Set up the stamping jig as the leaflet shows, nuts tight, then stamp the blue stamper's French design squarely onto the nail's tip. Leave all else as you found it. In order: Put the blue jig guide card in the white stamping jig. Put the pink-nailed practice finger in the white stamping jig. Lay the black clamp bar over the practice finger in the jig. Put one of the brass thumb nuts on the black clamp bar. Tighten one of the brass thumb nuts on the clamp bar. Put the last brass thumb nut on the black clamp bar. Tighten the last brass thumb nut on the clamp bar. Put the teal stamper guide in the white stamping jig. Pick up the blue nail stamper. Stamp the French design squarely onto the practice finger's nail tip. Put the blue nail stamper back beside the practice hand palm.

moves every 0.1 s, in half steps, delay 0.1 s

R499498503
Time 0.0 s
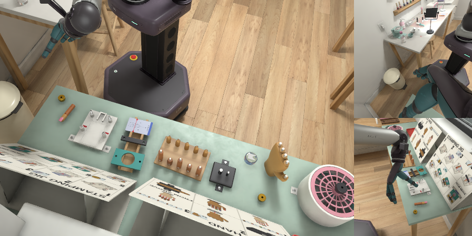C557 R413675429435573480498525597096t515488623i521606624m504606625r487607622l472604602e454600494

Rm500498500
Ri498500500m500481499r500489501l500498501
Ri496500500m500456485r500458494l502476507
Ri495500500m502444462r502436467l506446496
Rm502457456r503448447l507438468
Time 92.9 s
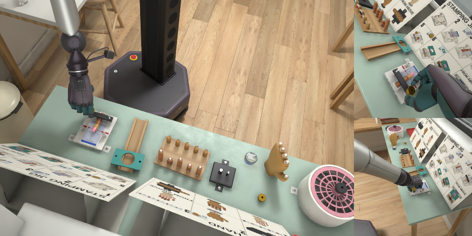C557 R442719399500600499516499401017t517525624i515568625m506545569r490542562l479541556e416597476

Rt498502500i500498500m500499504r500498504l500498504
Rt499504500i500495500r500498503
Rt500504500
Rt500504500i500495500
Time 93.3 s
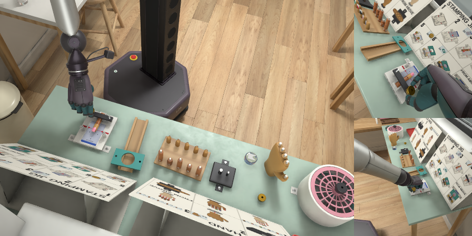C557 R442719399500600499516499401013t515527624i515566625m507543574r490540566l478539560e416597476

Rt500499500i500495500
Rt500503499i500496499
Rt501508498i502492497m500500498r500501498l501501498
R499500503t501513497i502489496m500500497r500500497
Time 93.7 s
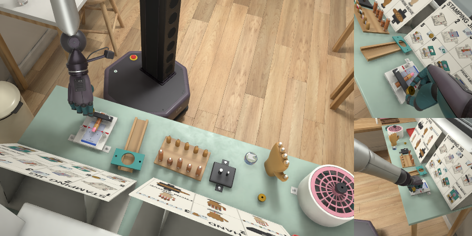C557 R442719399500600499516499401012t515527624i515563626m507543574r490540566l478539560e416597476

Rt501512497l501501497
Rm500500497r500500497l501500497
Rm500500497r500500497
Rm500500497r500500497l500500498
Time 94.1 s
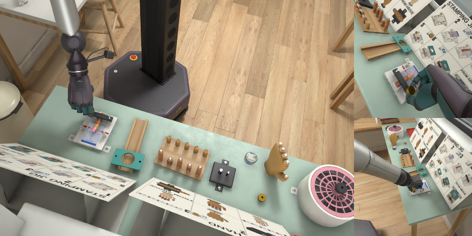C557 R441719399500600499516499401010t515529624i516563625m507544570r490540562l479539556e416597476

Rm500500497r500500497l500500498
hold
Rm500500497r500501497l500501498
hold
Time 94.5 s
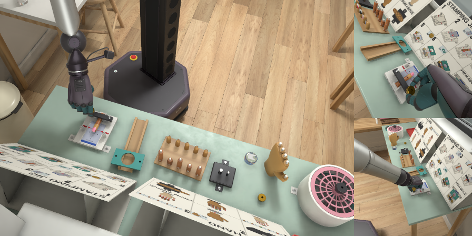C557 R441719399500600499516499401010t515529624i516563625m507544567r491540559l479539554e416597476

Rm500500497l500501498
Rm500501498r499501498
hold
hold
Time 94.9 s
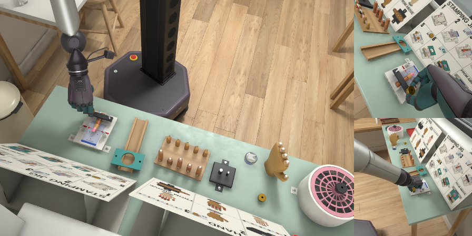C557 R441719399500600499516499401010t515529624i516563625m507544564r490541557l479541552e416597476

Rm500501499r500502499l500501499
hold
hold
Rt501509498i501491498m500500501r500499501l500499501
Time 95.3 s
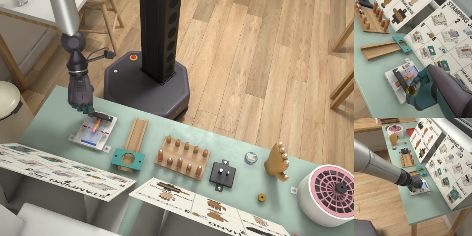C557 R441719399500600499516499401011t515529624i516563625m507545563r490543556l478542551e416597476

Rt500498500i500502500m500499502r500499502l500499502
Rt499495500i501505500m500499503r500499503
Rt495496500i505504500m500500503l501500502
Rt489500500i510500500m500500503r500499502l501500502
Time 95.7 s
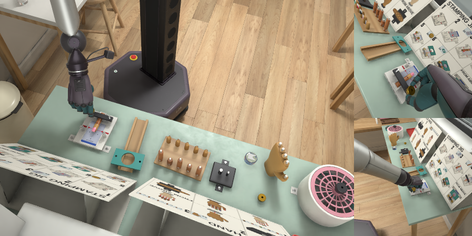C557 R442719399500600499517499401015t515526624i516566625m507544565r490542558l478541553e416597476

Rt486505500i514495500r500499502
Rt488508500i512493500m500500502l500500502
Rt496509500i505492499
Rt504511499i496489498r500500501
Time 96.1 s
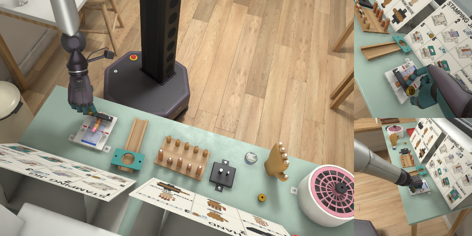C557 R442719399500600499516499401009t500530624i531562625m507545568r490541560l478541555e416597476

Rt510513498i492487496m500500501
Rt512508499i494491497
Rr500500501l501499501
Ri496492497m500500501
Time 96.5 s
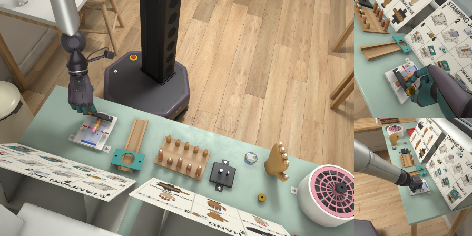C557 R442719399500600499517499401002t502534624i528557625m507545569r490541561l478541555e416597476

Rt510508499i495492497
Rt511508499
Rt511509498i494492496
Rt512509498
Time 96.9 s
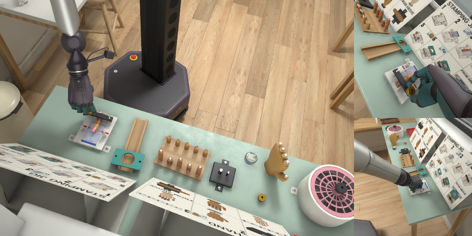C557 R442719399500600499517499401004t503533624i526558625m507545570r490541562l479540556e416597476

Ri495492496
hold
Rt504498500i499502500
Rt503496500i501504500
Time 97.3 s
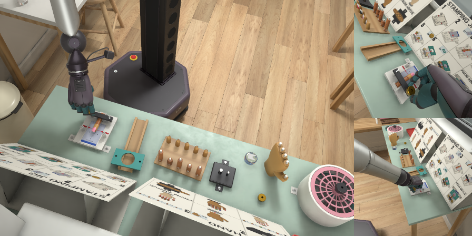C557 R442719398500600499517499401006t504532624i522560625m507545570r490541562l479540556e416597476

Rt502495500i502505500
Rt499497500i503503500
Rt496500500i505500500
Rt493503500i506497500
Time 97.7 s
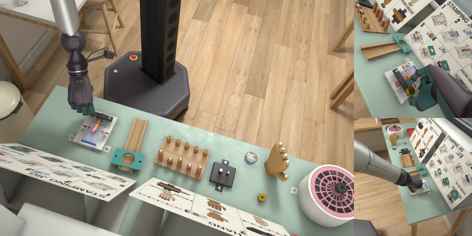C557 R441719399500600499517499401013t505527624i525565625m507545570r490541562l479540556e416597476

Rt493505500i506495500
Rt497506500i503494500
Rt504509500i498492499
Rt509512499i493488497
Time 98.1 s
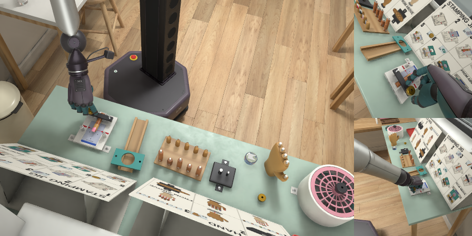C557 R441719399500600499516499401005t499532624i531559625m507545570r490541562l479540556e416597476

Rt511512498i493488496
Rt511507499i495492497
hold
hold
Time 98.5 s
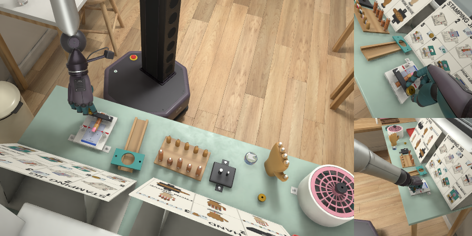C557 R441719399500600499517499401002t502534624i528556625m507545570r490541562l479540556e416597476

Rt510508499i495492497
hold
hold
Rt511509499i496492497
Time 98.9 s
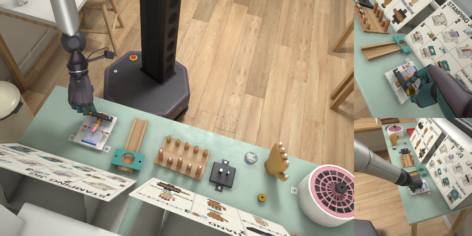C557 R442719399500600499517499401004t502533624i526557625m507545570r490541562l479540556e416597476

hold
hold
Rt500499500i501502500
Rt498497500i503504500
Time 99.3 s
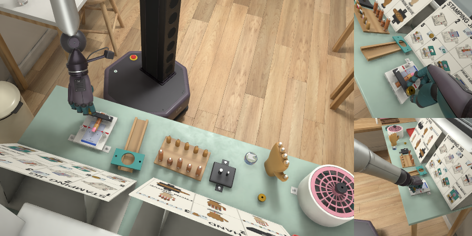C557 R442719399500600499517499401004t503533624i525559625m507545570r490541562l479540556e416597476

Rt498497500i504504500
Rt498499500i504501500
Rt497501500i503499500
Rt497502500i503498500
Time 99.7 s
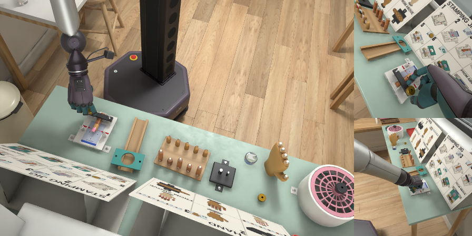C557 R441719399500600499516499401009t501530624i530562625m507545570r490541562l479540556e416597476

Rt498503500i501497499
Rt503505500i498495499
Rt508509499i494490497
Rt511512499i493488497
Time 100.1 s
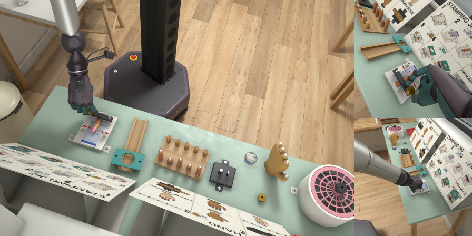C557 R441719399500600499516499401003t500534624i530558625m507545570r490541562l479540556e416597476

Rt511508500i494491498
Rt511507500
Ri496492497
hold
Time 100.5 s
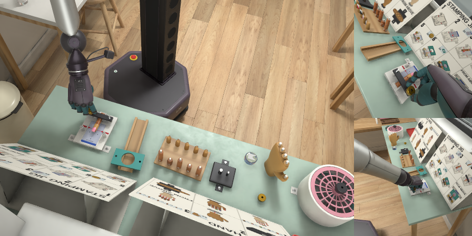C557 R442719399500600499517499401003t502534625i527557626m507545570r490541562l479540556e416597476

hold
Ri496492497
hold
Rt510508499
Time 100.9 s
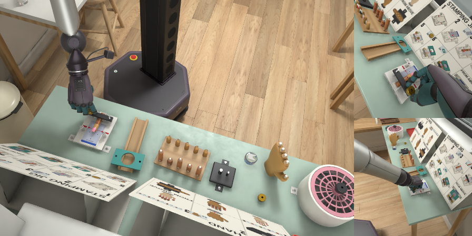C557 R442719399500600499517499401003t502533625i528557625m507545570r490541562l479540556e416597476

hold
Rt507511498i496491496
Rt502505499i499497498
Rt497499500i503503500
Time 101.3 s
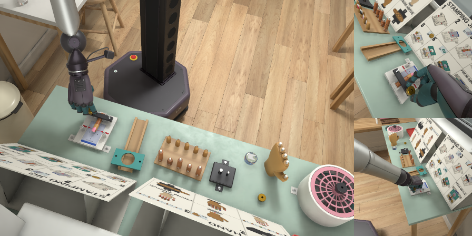C557 R442719399500600499517499401003t502533624i527557625m507545570r490541562l479540556e416597476

Rt498498500i504504500
Rt502495500i500506500
Rt507493500i493507500
Rt513493500i488507500
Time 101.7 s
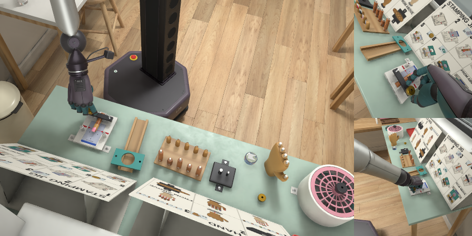C557 R441719399500600499516499401008t501530624i529562625m507545570r490541562l479540556e416597476

Rt512495500i488505500
Rt500501500i500500501m500500501
Rt503500500i497502500m499499504r500500502l500500502
Rt503500500i497501500m499499505l500499503
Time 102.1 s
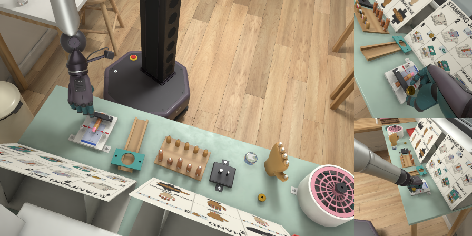C557 R441719399500600499516499401016t511526624i520567626m507545570r490541562l479540556e416597476

R499494503t505498500i496503500
R499480503t502498500i498502500r500500502
R499460503i499501500
R504430502
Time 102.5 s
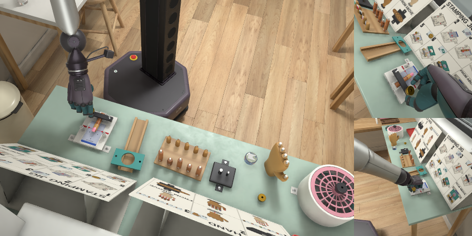C557 R441717399500600499516499401018t515524624i516570625m506544575r490541565l479539559e416596476

R513406501497500499500t500496500i499504500r500499501
R532392500488500501500
R552394501477502501500t500496500
R564412502467502501500e430508564
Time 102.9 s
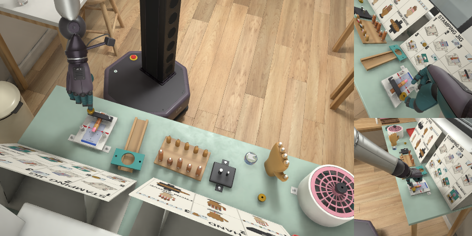C557 R444703398500600496516496401023t515521624i515573625m506544575r490540566l479539559e421585480

R572432502458502499500e402558559
R573452501454502500500e395598545
R574464498451502499500
R570476496454504500500
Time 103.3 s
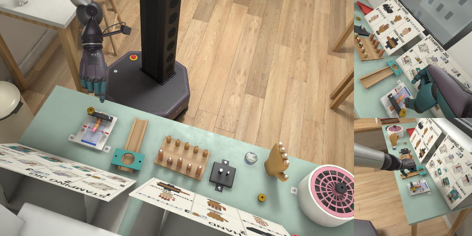C557 R456693398499597474516475405024t515520624i515574625m506544575r490540566l479539559e410589489

R564488498458504499500
R552500498466502499500
R540506499476502500500
R524508500
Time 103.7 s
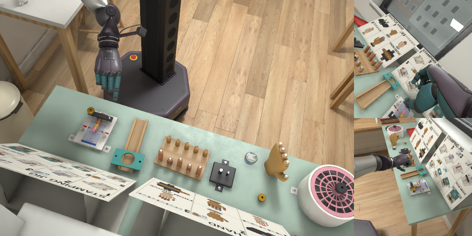C557 R466691396498589454514455412024t515520624i515574625m506544575r490540566l479539559e401607489

R514504503
R505502504497500499500
hold
hold
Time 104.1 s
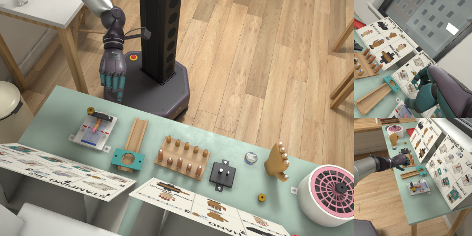C557 R468691396498587450514451414024t515520624i515574625m506544575r490540566l479539559e400613487

hold
B501502502
B504509507
B508520514
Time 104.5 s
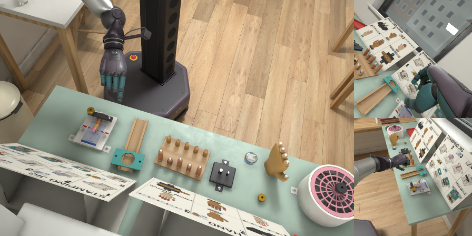C557 R469691395499587450514451414024t515520624i515574625m506544575r490540566l479539559e400613487

R503500498 B512530522
B516539529
B519547534
B520553538
